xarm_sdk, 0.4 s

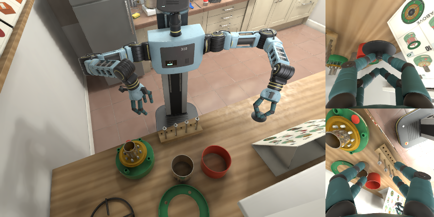R 436 -208 1025, 10 21 -97, -91 42 0, 61, tips 18 -38 131, 19 39 131, -19 38 131, -19 -38 131. L 515 351 939, 49 -41 -77, 64 77 0, 10, tips 18 11 131, 19 -15 131, -19 -5 130, -19 6 130. Base. Camera 967 -118 1650, -63 -1 -78, 10 99 -9
right.set_servo_cartesian([435.8, -208.4, 1024.6, -179.8, 13.3, -114.7])
right.set_gripper_position(463)
right.move_thumb(18.3, -38.5, 130.7)
right.move_index(18.6, 38.5, 131.0)
right.move_middle(-18.6, 38.0, 131.1)
right.move_ring(-18.6, -38.1, 130.9)
left.set_servo_cartesian([514.9, 351.4, 938.6, 179.7, 39.8, 140.0])
left.set_gripper_position(75)
left.move_thumb(18.2, 11.2, 130.6)
left.move_index(18.6, -14.9, 130.8)
left.move_middle(-18.6, -5.4, 130.0)
left.move_ring(-18.6, 5.7, 129.9)
base.move(0.0, 0.0, 0.0)

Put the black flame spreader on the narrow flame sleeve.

right.set_servo_cartesian([435.8, -208.5, 1024.5, -179.9, 13.4, -114.7])
right.set_gripper_position(465)
right.move_thumb(18.8, -38.5, 130.8)
right.move_index(18.6, 38.4, 130.9)
right.move_middle(-18.6, 39.0, 131.1)
right.move_ring(-18.6, -38.6, 130.8)
left.set_servo_cartesian([533.6, 233.7, 971.5, 179.8, 40.0, 125.7])
left.set_gripper_position(0)
left.move_thumb(18.2, 2.0, 126.8)
left.move_index(18.6, 0.3, 124.6)
left.move_middle(-18.6, 7.8, 123.5)
left.move_ring(-18.6, -7.6, 123.5)
base.move(0.0, -0.1, 0.0)
